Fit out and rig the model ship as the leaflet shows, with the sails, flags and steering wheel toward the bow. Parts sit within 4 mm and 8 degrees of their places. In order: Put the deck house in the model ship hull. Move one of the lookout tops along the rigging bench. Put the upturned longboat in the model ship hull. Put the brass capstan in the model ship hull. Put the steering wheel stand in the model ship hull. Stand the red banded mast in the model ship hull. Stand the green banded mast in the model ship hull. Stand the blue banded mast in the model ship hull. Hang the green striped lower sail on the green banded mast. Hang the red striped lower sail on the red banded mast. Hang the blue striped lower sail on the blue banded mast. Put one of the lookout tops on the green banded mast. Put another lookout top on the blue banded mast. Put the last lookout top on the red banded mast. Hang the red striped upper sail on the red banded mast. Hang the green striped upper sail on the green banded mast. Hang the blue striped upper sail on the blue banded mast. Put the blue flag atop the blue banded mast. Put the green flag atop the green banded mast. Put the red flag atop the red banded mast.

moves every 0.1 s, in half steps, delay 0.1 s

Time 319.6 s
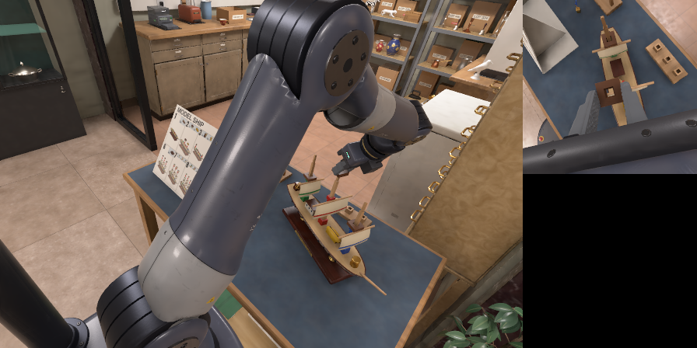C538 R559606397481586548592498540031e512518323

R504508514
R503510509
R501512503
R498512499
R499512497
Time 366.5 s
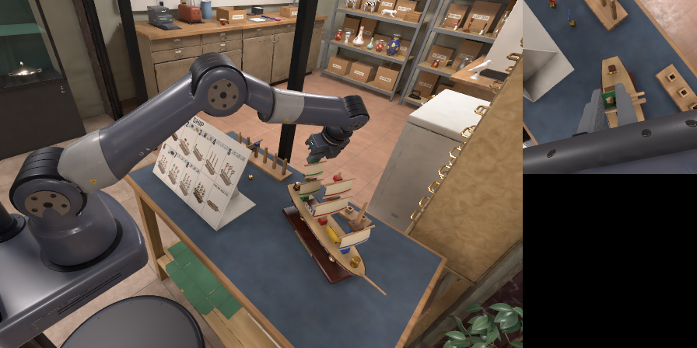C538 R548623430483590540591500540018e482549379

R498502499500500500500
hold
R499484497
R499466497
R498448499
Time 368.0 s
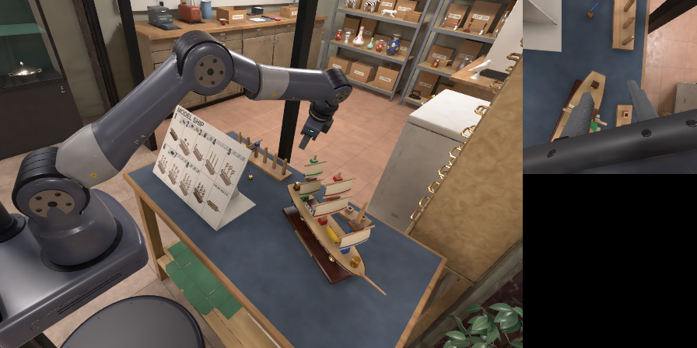C538 R541614443490592538534468588046e474542385

R478516541505434466500
R479516540503434465500
R478516541502434467500
R477516539502436467500
R478518541502434467500
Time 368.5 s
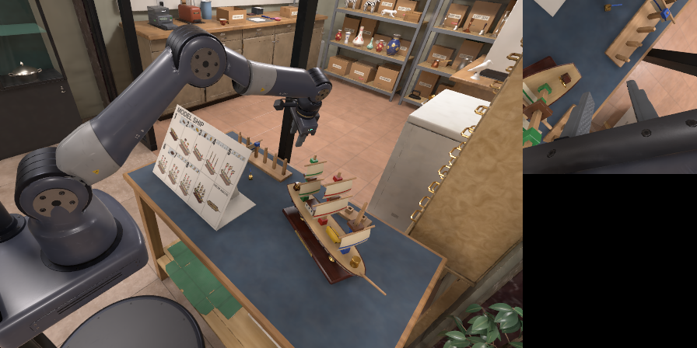C538 R536619455496593536466465587046e470541391

R479518540500436468500
R479518540498436468500
R477518541498434468500
R477518541498434468500
R479520540496434467500
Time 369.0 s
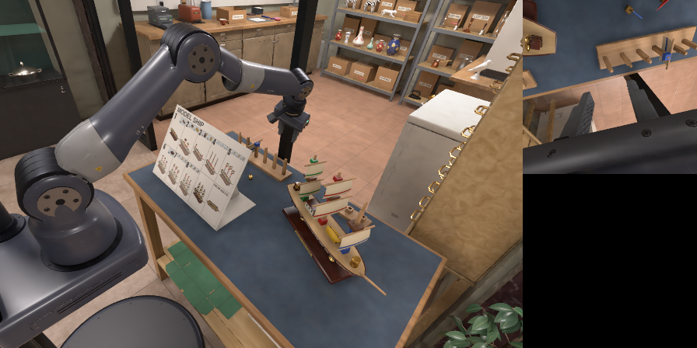C538 R530625466503594535414485549046e466541397

R480518538495436469500
R479520540495436469500
R479520540493434468500
R479520540491434470500
R479520540491434470500
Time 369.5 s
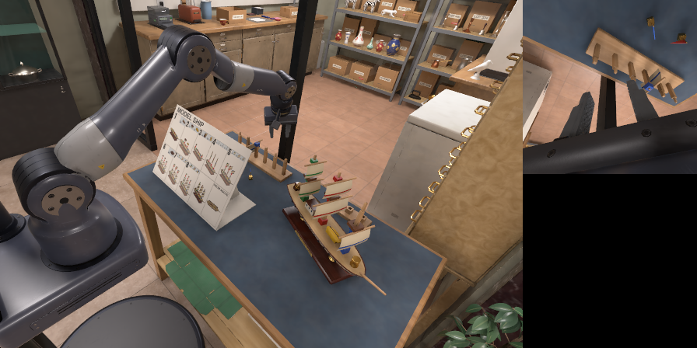C538 R525630478510594533402514489046e463544404

R479520540491436470500
R479520540491436470500
R479520540488434471500
R479522540486434470500
R479522540486434470500
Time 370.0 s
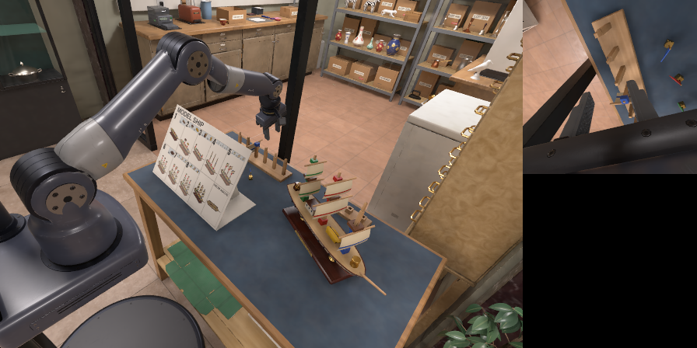C538 R519636489516594531434534433046e460549412

R479522540486436470500
R479522540486436472500
R479524540484434472500
R480524538484436472500
R477524539481436473500
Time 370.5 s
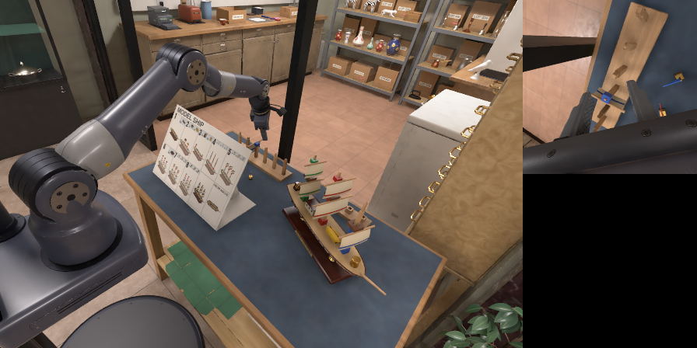C538 R514643501523593530495531405046e456556419

R479526540481434473500
R479528540481436473500
R480526536481438473500
R481526534480444477500
R485524527485454483500
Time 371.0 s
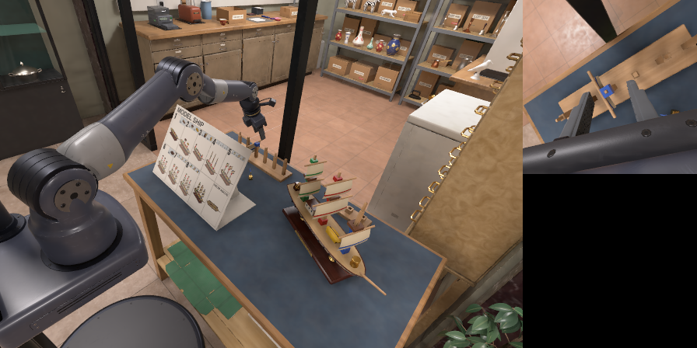C538 R508651512529592528556507417046e452566427

R491522516490470486500
R495514509494482492500
hold
R501500498
hold
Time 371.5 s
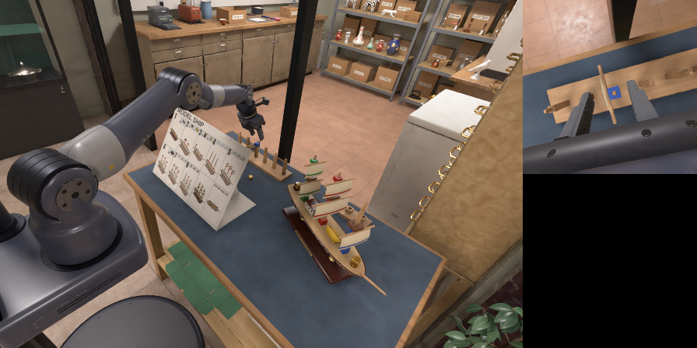C538 R506655516531591527572496431046e450574430

hold
hold
hold
R501498496
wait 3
R499518496
R497536495
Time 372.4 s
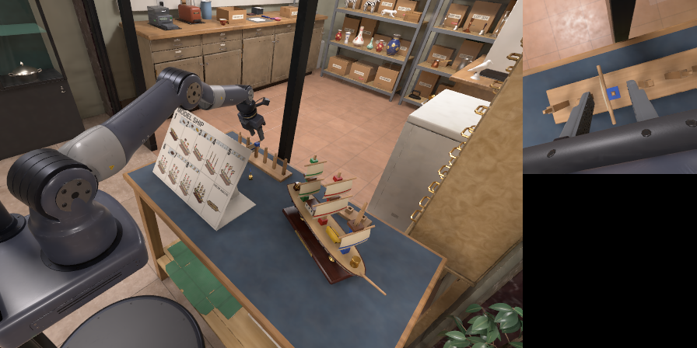C538 R507655515531591527572496430046e450574430

R497538495
R499526497
R499514496
hold
R501498498
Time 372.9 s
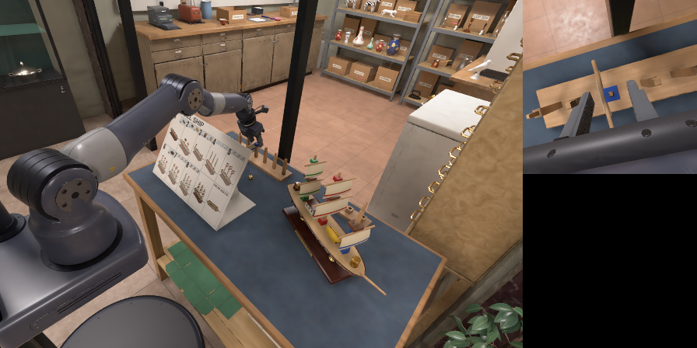C538 R506664515531591527572496430046e451578431

R501498498500500500460
R499498497500500500460
R499496497500500500460
R499498497502500501464
hold
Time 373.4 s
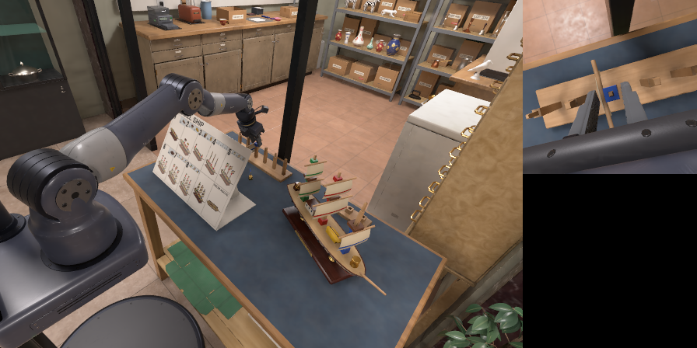C538 R506663515531591527572496430027e450578431

R501498496500500500500
R501498498
hold
hold
R501478498
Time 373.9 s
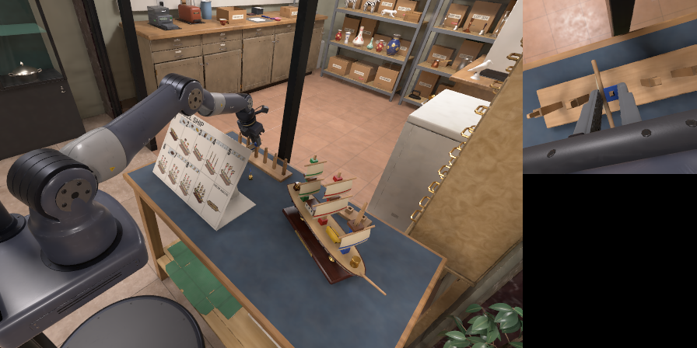C538 R506663515531591527572497430023e451578431

R501458498500502500500
R501440496502512507500
R501438496506526514500
R500438494508544521500
R499442489509558526500
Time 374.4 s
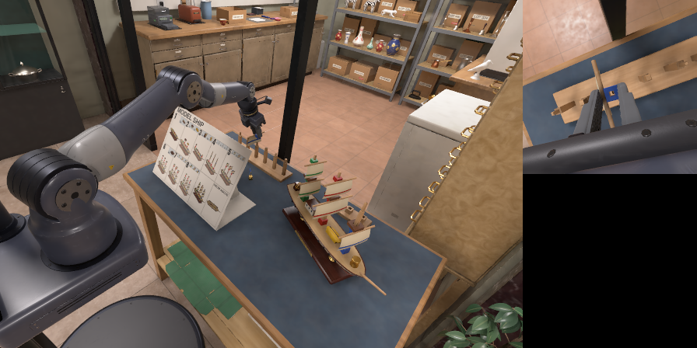C538 R506651515528593525561503421023e451573430

R498444487508562528500
R497446484507564530500
R493450481505566529500
R493452477504566527500
R490452474500566525500
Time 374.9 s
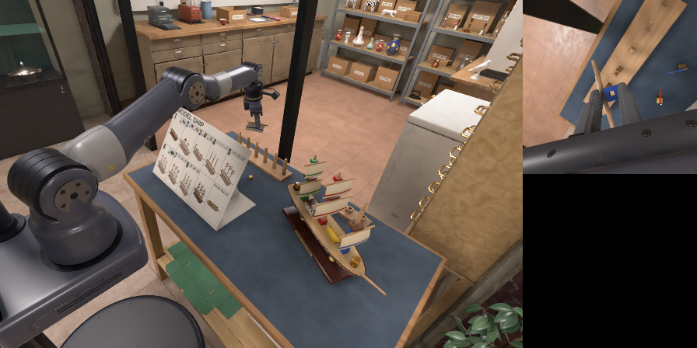C538 R505637511516597518503518402023e453573428

R488452473498566525500
R487454469497566524500
R484454465497566522500
R483454461495568522500
R479454460491568520500
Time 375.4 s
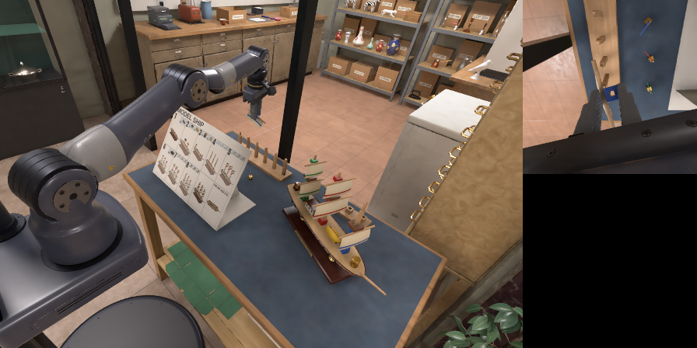C538 R502624504503599511441511420023e455570427

R478456457490568520500
R477456455490568520500
R476456450488566517500
R474456450484566516500
R471456447483568515500
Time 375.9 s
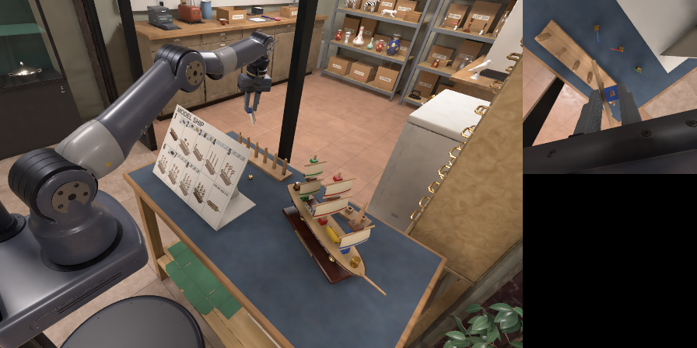C538 R496613492490599504405491471023e454557421

R469458444481568515500
R466458441479566512500
R465460439477566512500
R464460434475566511500
R463460432474566510500
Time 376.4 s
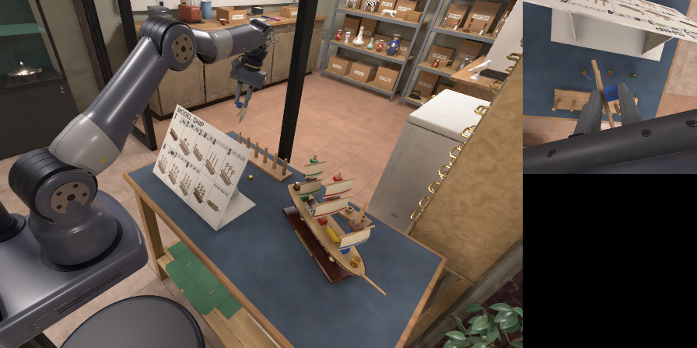C538 R487602477477597495409480535023e451542413

R460462428474564509500
R460464428472562508500
R461468431472558508500
R465476439473550504500
R473488452480536504500
